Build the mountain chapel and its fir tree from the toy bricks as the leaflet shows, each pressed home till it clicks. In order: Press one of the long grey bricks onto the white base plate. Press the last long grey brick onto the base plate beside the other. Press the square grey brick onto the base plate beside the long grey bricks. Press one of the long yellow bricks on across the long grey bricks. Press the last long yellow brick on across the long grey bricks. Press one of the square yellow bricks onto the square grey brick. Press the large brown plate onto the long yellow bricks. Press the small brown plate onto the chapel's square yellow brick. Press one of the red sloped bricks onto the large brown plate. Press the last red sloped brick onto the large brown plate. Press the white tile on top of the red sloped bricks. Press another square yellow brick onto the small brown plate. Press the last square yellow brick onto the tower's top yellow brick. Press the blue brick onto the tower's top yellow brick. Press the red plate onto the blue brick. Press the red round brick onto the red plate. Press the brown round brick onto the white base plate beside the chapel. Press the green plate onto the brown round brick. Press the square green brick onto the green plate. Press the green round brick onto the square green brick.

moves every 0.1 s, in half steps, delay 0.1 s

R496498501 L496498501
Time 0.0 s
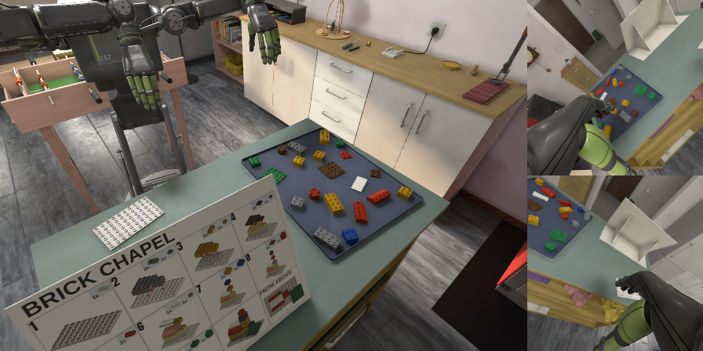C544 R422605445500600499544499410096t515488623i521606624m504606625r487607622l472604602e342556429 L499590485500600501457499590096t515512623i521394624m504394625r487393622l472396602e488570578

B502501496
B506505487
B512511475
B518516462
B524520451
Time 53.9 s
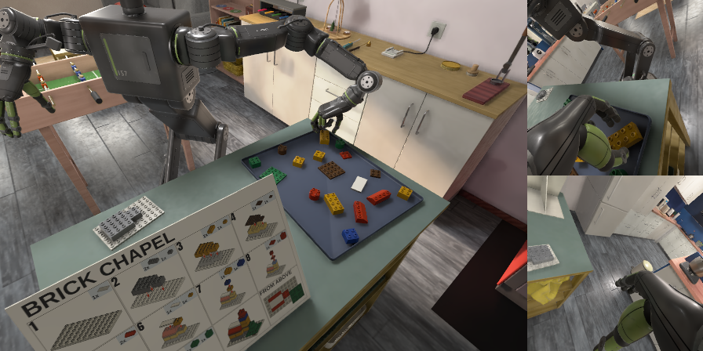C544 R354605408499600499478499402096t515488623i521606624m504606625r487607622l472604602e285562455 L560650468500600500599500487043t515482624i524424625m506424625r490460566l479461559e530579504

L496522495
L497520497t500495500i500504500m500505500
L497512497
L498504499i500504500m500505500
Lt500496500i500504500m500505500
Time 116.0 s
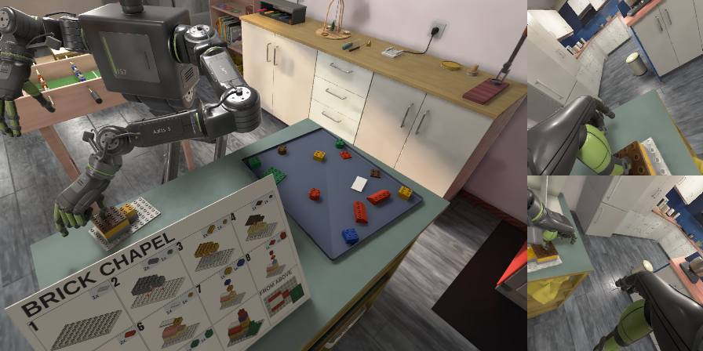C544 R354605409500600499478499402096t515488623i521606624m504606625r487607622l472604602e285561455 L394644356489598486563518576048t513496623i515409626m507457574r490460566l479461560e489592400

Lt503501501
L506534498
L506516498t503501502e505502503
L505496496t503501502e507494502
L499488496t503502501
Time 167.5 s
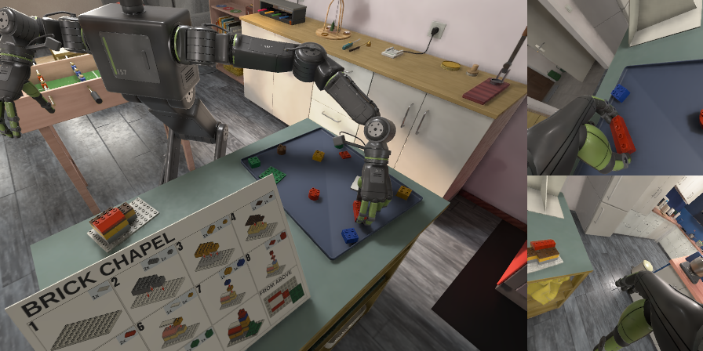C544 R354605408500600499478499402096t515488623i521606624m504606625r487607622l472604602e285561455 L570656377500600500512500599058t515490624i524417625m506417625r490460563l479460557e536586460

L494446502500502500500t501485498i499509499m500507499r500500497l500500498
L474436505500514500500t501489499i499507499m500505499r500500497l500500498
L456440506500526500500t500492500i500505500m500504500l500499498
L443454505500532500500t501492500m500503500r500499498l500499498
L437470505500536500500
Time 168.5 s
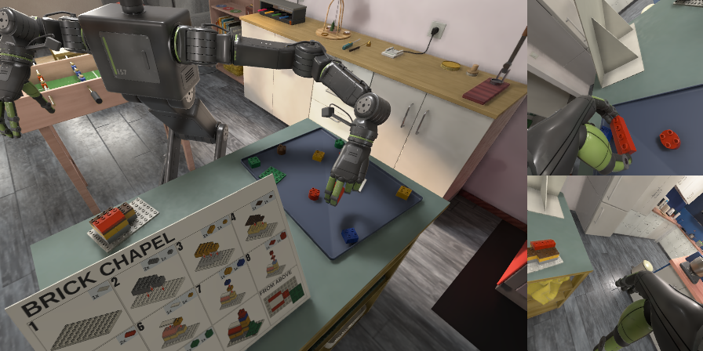C544 R354605408500600500478499402096t515488623i521606624m504606625r487607622l472604602e285561455 L549640379501600500555500584059t515491624i524417625m506417625r490459557l478458552e536586467

L435494506500538500500t500488500m500505500e499504490
L435494506500538500500t500489500i500506500m500504500r500499499
L437494505500538500500t501488499i500507499m500505499r500499499
L437494505500538500500t501483498i499510499m500507498
L435494506500538500500t501482498m500508498
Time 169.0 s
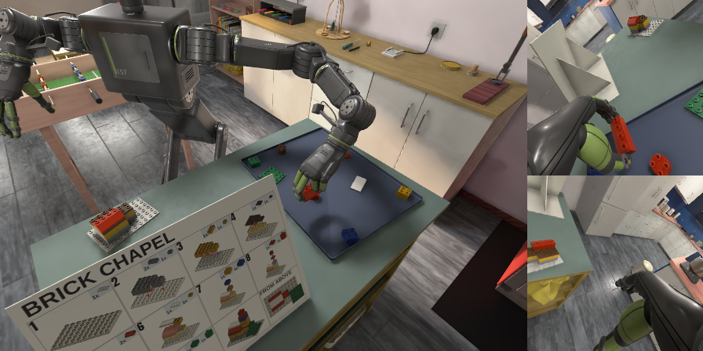C544 R354605408500600499478499402096t515488623i521606624m504606625r487607622l472604602e285561455 L532638380500600500581500559059t515491625i524417625m506417625r490458556l478458551e536586464

L435494506501538502500m500507499
L437494505501538502500t501485499i499508500m500506500
L437494505500536500500t501487499i499507500m500505500
L437494505500536500500t501488499
L435494506500538500500
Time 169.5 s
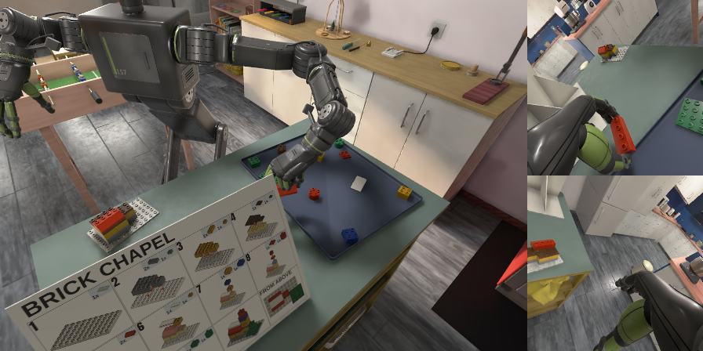C544 R354605408500600500478499402096t515488623i521606624m504606625r487607622l472604602e285561455 L514638381500600500597500526059t515491624i523417626m506417625r490457556l478458551e535584458

L435494506500538500500t501489499
L437494505500538500500m500505499
L437492505500538500500
L437492505500538500500
L437494505500538500500t501489500
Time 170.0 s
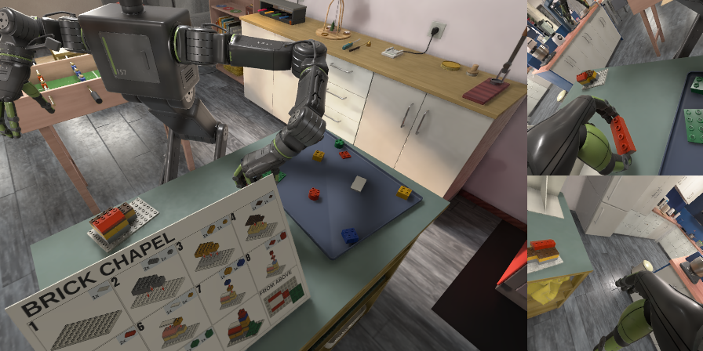C544 R354605408500600500478499402096t515488623i521606624m504606625r487607622l472604602e285561455 L497637382500600500599500490059t515491624i523417626m506417625r490457556l478458551e533580449

L437496503500538500500
L437494503500536500500i500506500m500504500
L437494503500536500500e476482451
L437494503500538500500t501486499i500507499m500505499e473480447
L438492501501538502500t501486499i499508499m500506499e468480445
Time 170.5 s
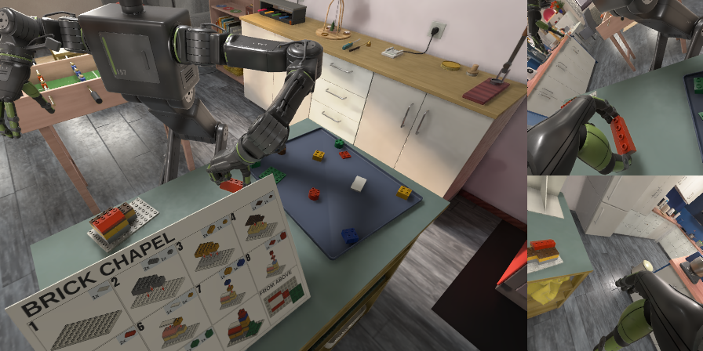C544 R354605408500600500478499402096t515488623i521606624m504606625r487607622l472604602e285561455 L480636383500600500589500455059t515491624i524417626m506417626r490457556l478458551e528576436

L438494501501538502500e464480444
L437496499498536501500m500505499
L437494499498536501500t501487499
L437494499500538500500
L437494499500538500500t501488499i500507499m500504499
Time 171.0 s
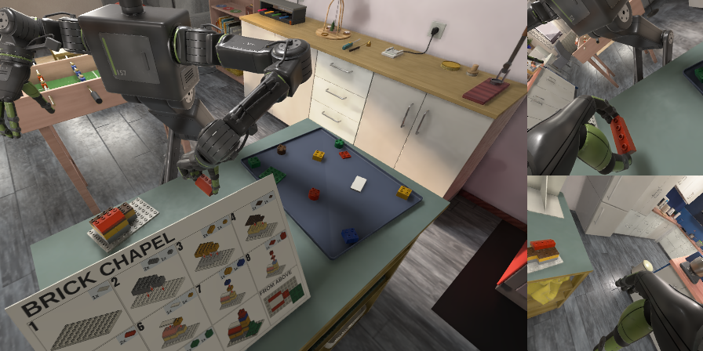C544 R354605408500600500478499402096t515488623i521606624m504606625r487607622l472604602e285561455 L463635382500600500568500426059t515491624i524418625m506417625r490457556l478458551e518571421

L437494497500538500500
L437494497500538500500t501489500i499506500
L438496494500536500500i499506500m500504500e434488450
L438496492498536501500
L439494490498538501500i499507500
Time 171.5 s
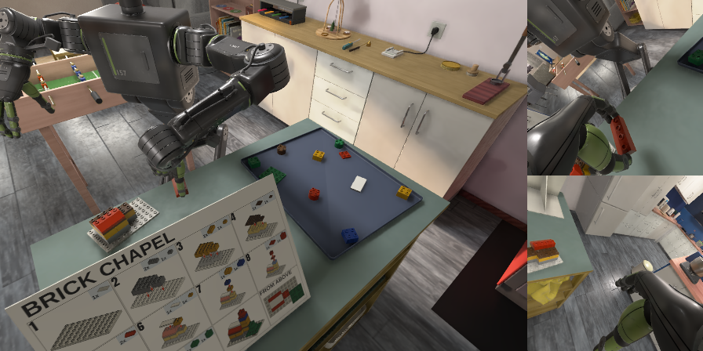C544 R354605408500600500478499402096t515488623i521606624m504606625r487607622l472604602e285561455 L446634381500600501537501407059t515491624i524417625m506417625r490457556l478458551e502569407

L441496489499538498500t501485499i499509500m500506499
L439496488499538498500t501484499m500507499
L440494486498538501500t501483498i499510499e418498467
L441494481498538501500e415500472
L440496479500538500500e411502477
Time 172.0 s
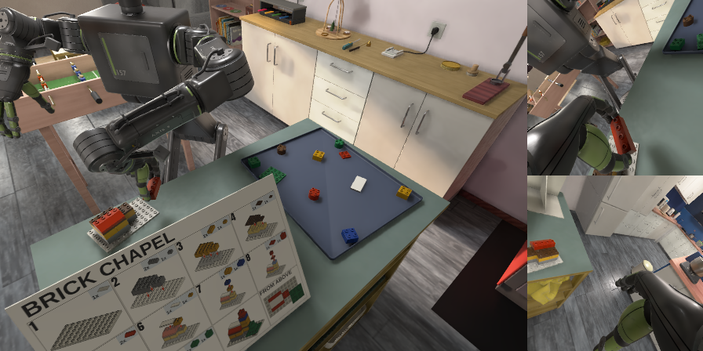C544 R354605408500600499478499402096t515488623i521606624m504606625r487607622l472604602e285561455 L429633377500600500501500400059t515491625i523417626m506417625r490457556l478458551e482568397

L440498477500538500500t501485499i500508499m500506499e405506481
L442498477498536501500t500487499i500507499m500505499e407506487
L444500478498536501500t500489499m500504499
L447502480499536498500t500490500i499506500
L448502479498534499500t501491500m500504500
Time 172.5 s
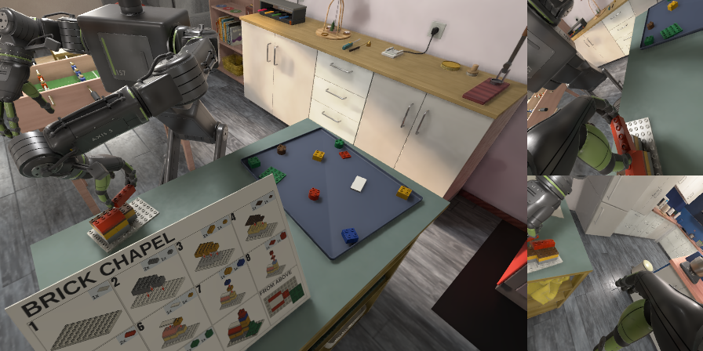C544 R353605408500600500478499402096t515488623i521606624m504606625r487607622l472604602e285561455 L412633371500600500466500406059t515491624i524417625m507417625r490457556l478458551e457570392

L453506480498532501500m500503500
L460516482498526501500t501489500m500504500
L469526486498520501500t501486499i499508499m500506499
L484532494500512500500t501485499
L498532501t501484499i499509499
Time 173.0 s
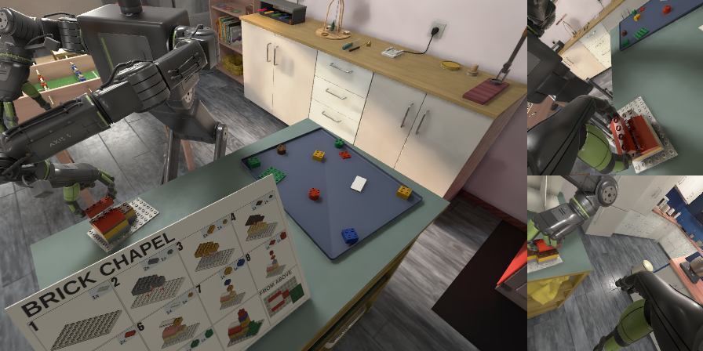C544 R353605408500600499478499402096t515488623i521606624m504606625r487607622l472604602e285561455 L400637365500600500442500418059t515491624i524417626m507417626r490457556l478458551e436576395

L502518501t501485499
L504504501498500501500t501486499i500508500
Lt501487499i500507500m500505499
hold
Lt501488499
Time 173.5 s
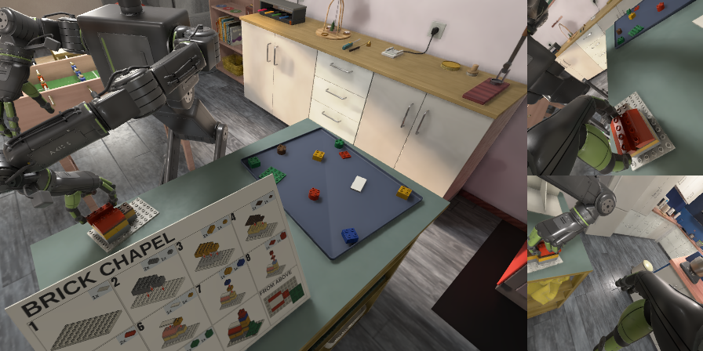C544 R353605408500600499478499402096t515488623i521606624m504606625r487607622l472604602e285561455 L399642365500600500440500420059t515491624i524417626m507417625r490457556l478458551e434579395

hold
L505498503
L507498502m500504499
hold
hold
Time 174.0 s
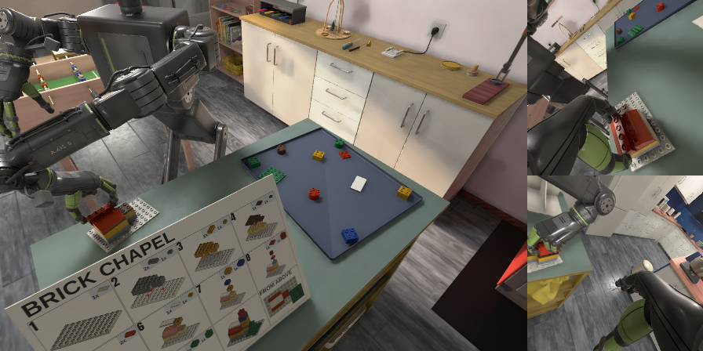C544 R353605408500600499478499402096t515488623i521606624m504606625r487607622l472604602e285561455 L400642365500600500441500420059t515491624i524417626m507417625r490457556l478458551e435578395

hold
L505502505503498503500
L507504504505498505500
L507504504505498503500
L505504503
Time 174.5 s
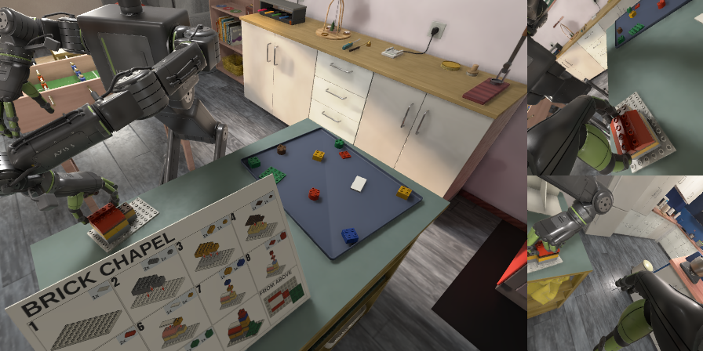C544 R353605408500600499478499402096t515488623i521606624m504606625r487607622l472604602e285561455 L400643365498600502441501419059t515491624i524417626m507417625r490457556l478458551e436579395

L503506503
L502506501
L502504501
hold
hold
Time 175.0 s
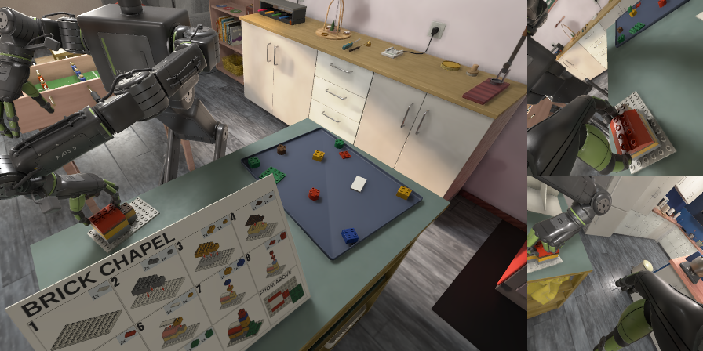C544 R353605408500600499478499402096t515488623i521606624m504606625r487607622l472604602e285561455 L400644365498600503442501419059t515491624i524417626m507417625r490457556l478458551e436580395

L502500501t501491500i499505500m500503500
L503498503t500497500i500502500m500501500
Lt500501500i500499500m500499500
L502494501t500503500i500497500m500497500
Re498500501 L501478502501500498500t500504500i500495500m500495500e488486503
L501462504503500495500t500498500i499500500m500504500r500502510l501503508e479472508
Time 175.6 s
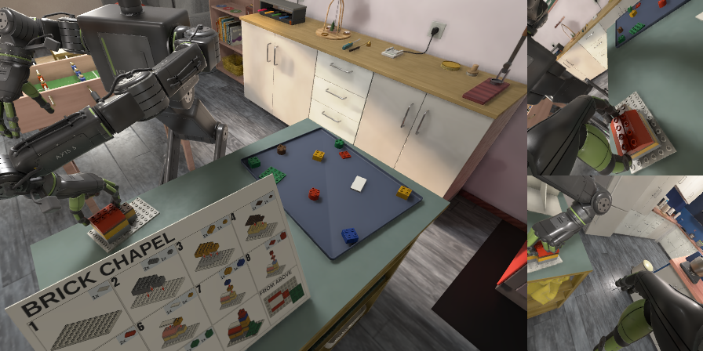C544 R353605408500600500478499402096t515488623i521606624m504606625r487607622l472604602e285561455 L400643365498600503442502419064t515493624i524415626m507415625r490457556l478458551e436580395

L507468509505500495500t501483499i499508499m499508499r500502509l501503507e483472507
L513482517506500492500t502467495i499517498m499516497r500501505l501502504e491478505
L520492528506500492500t500498500i501500500m500501500r500500503l500500503e512482499
L525494530504500493500t499507501i501498501m500498501l500500502e526482495
L521500523l500500502e522488496
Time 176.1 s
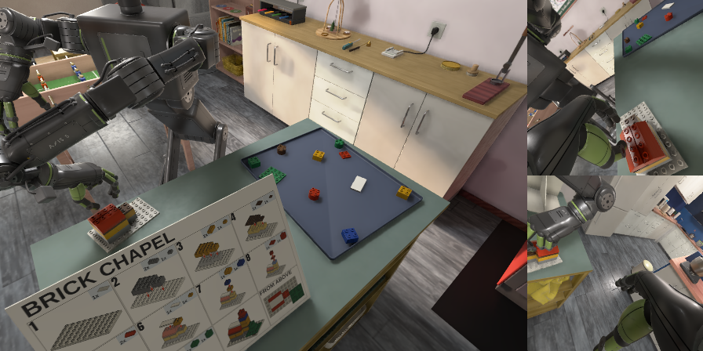C544 R353605408500600499478499402096t515488623i521606624m504606625r487607622l472604602e285561455 L403637369505600508442509419039t516476623i524422625m506423624r490459564l479461558e435573395

L513502515
L507506509
L503510503
L501518502
L501524502e499530498
